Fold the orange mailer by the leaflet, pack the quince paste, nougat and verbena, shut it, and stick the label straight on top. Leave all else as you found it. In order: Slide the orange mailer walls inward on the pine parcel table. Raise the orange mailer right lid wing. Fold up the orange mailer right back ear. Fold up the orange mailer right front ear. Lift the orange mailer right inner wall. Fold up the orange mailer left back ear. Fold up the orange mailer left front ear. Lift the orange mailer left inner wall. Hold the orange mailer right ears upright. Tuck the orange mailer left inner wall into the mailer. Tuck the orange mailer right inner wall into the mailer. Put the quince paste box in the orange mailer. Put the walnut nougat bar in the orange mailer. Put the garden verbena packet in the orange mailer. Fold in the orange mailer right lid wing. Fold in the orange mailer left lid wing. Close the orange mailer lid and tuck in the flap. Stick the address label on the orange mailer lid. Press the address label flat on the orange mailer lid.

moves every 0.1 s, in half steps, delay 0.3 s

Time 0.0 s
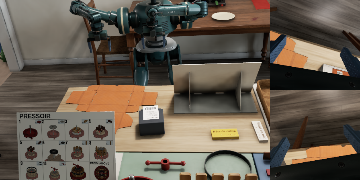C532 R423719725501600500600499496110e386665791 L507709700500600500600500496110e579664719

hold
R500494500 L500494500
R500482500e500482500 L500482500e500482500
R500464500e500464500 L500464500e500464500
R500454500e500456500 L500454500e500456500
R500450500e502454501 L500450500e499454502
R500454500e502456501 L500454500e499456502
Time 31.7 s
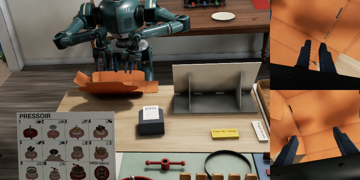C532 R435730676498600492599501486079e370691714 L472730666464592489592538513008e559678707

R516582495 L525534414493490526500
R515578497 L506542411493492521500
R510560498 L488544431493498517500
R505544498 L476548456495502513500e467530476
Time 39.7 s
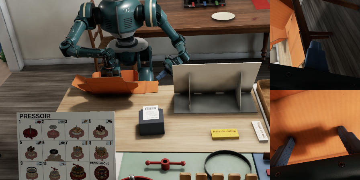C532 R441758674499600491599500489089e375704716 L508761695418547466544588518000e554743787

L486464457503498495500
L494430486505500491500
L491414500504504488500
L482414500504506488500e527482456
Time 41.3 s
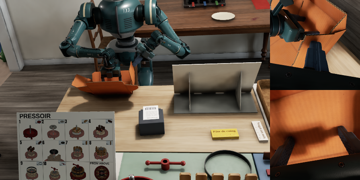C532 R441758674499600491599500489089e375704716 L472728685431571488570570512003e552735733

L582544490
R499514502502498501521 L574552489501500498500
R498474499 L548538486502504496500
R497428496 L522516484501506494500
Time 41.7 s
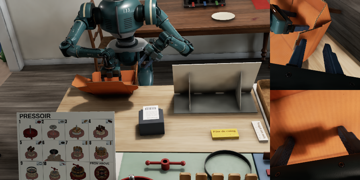C532 R441758674499600491599500489089e375704716 L490732683431572489571570510043e563733744

R494396495 L510504485499506493500
R490398497499498502500e492446489 L507502486499508493500
R480414499500488500500 L507504486502508492500
R469434500502474501500 L508504484502508492500
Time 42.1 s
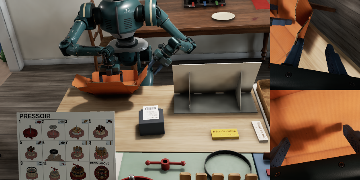C532 R440748674499600492599500490110e374698714 L499739680433574492573568508044e565731745

R461458502504448502500 L507504486499508493500
R457474505505422503500 L507506486499506493500
R450484506505412503500 L508506484499506493500
R444492507505410503500 L508504484501508494500
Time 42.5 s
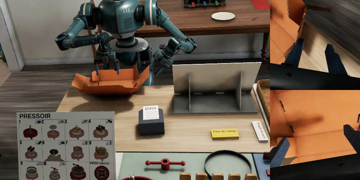C532 R435730673500600492600500505110e369690714 L501739677437577497577563504044e564729740

R440496507507410504500 L507504486501508494500
R438498506507408504500e461490523 L507504486499508493500
R440500507505410503500e464488522 L508504484499508493500
R444506507505414503500e466492523 L508504484501508494500
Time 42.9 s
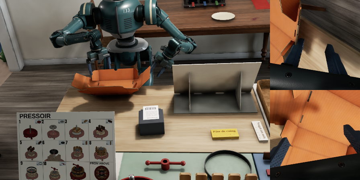C532 R423727675502600497575501566110e360688719 L503740674441581500581559499044e563727735

R460526504506440501500 L507504486501508494500
R477542501506470501500 L508504488499506493500e503484486
R490534502504488500500 L505502491e506486492
R497512501
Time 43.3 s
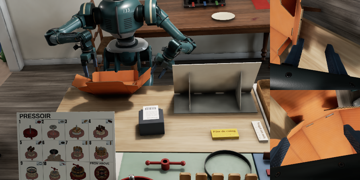C532 R411728676501600502520498598110e353687724 L504741670445583504583555494044e562725731

L500500500500502500500
hold
L500500500500500500500
hold
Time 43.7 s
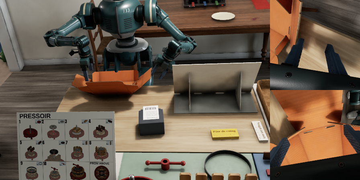C532 R409734676501600504511496599110e353689724 L505741669447585505584553492044e563724730

hold
R502500501
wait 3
R502514501
R502526501
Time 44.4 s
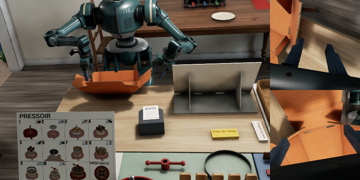C532 R409733677501600504511496599110e353689724 L505741669447585505584553492044e563724730

R502528501502500501500
R502524501
R503514506500496500500
R504510513498492499500 L500502500
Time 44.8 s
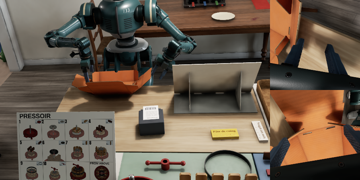C532 R409737677500600505511495599110e353690724 L505741669447585505585553492044e563724730

R506512514496492500500 L500502500
R508512511494494499470
R511512506498496499500
R512512502503498499460
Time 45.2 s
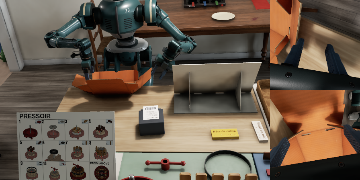C532 R410739678499600501508499600110e352692725 L505742669447585505584553492044e563724730

R515514501503500499460
R516516499503500499466
R516516499
R516518499503500499462
